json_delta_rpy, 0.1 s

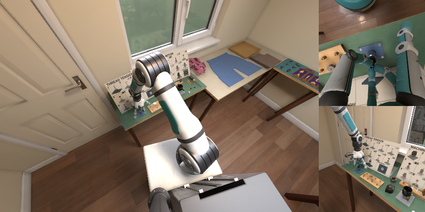R 552 207 65, 0 0 -100, 79 61 0, 10, tips 0 -12 133, 97 -32 142, 8 11 132, -8 11 133, -94 -31 143. Camera 11 171 906, 53 -14 -84, -24 -97 0

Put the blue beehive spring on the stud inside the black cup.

{"arm": {"position": {"x": -0.9, "y": 0.1, "z": -2.6}, "grip": 0.00}}
